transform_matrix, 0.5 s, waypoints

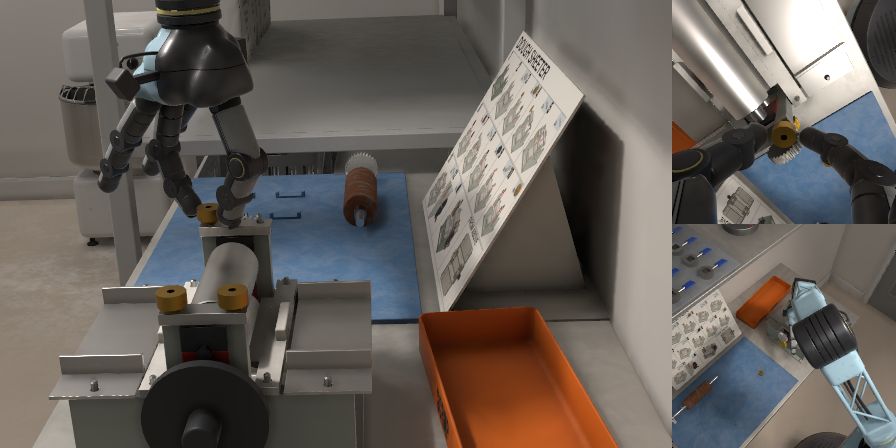R 647 -189 195, 1 1 -100, -84 55 0, 31, tips 0 -28 176, 30 119 161, 0 26 178, -30 121 160. Camera 892 -1083 503, -12 93 -35, 99 12 -4
matrix: -0.545 -0.838 0.009 0.647 -0.838 0.545 0.010 -0.189 -0.013 -0.002 -1.000 0.195; gripper: 0.031; thumb: 0.000 -0.028 0.176; index: 0.030 0.119 0.161; middle: 0.000 0.026 0.178; ring: -0.030 0.121 0.160

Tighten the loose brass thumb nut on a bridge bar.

matrix: 0.079 -0.997 0.009 0.647 -0.997 -0.079 0.005 -0.189 -0.004 -0.009 -1.000 0.195; index: 0.030 0.124 0.157; middle: 0.000 0.025 0.178; ring: -0.030 0.124 0.157
